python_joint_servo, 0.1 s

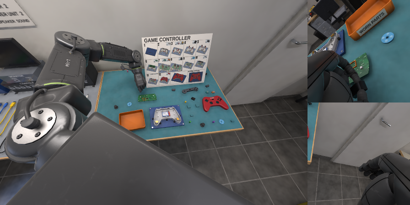R joints -61 68 88 125 87 -81 13, 350 -455 290, 0 0 -100, 100 0 0, 81, tips 13 -10 103, 18 89 104, 3 89 105, -11 90 102, -24 88 86. L joints 90 54 -124 76 135 -76 -127, 444 322 27, 0 0 -100, 66 75 0, 6, tips 15 -25 90, 15 -50 92, 5 -37 56, -8 -34 50, -18 -34 45. Torso joints 765. Base. Head 29 59. Camera 112 33 570, 45 25 -85, 48 -88 0
right.servo_j([-1.061, 1.191, 1.544, 2.180, 1.526, -1.416, 0.232])
right.gripper.move(0.081)
right.move_thumb(0.013, -0.010, 0.103)
right.move_index(0.018, 0.089, 0.104)
right.move_middle(0.003, 0.089, 0.105)
right.move_ring(-0.011, 0.090, 0.102)
right.move_little(-0.024, 0.088, 0.086)
left.servo_j([1.565, 0.934, -2.158, 1.319, 2.350, -1.320, -2.209])
left.gripper.move(0.006)
left.move_thumb(0.015, -0.025, 0.090)
left.move_index(0.015, -0.050, 0.092)
left.move_middle(0.005, -0.037, 0.056)
left.move_ring(-0.008, -0.034, 0.050)
left.move_little(-0.018, -0.034, 0.045)
torso.move(0.765)
base.move(0.000, 0.000, 0.000)
head.move(0.502, 1.024)

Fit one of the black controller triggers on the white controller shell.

right.servo_j([-1.060, 1.193, 1.546, 2.178, 1.527, -1.418, 0.232])
left.servo_j([1.626, 0.848, -2.193, 1.420, 2.266, -1.399, -2.319])
left.gripper.move(0.000)
left.move_thumb(0.015, -0.028, 0.089)
left.move_index(0.016, -0.047, 0.091)
left.move_ring(-0.008, -0.034, 0.051)
left.move_little(-0.017, -0.034, 0.045)
torso.move(0.764)
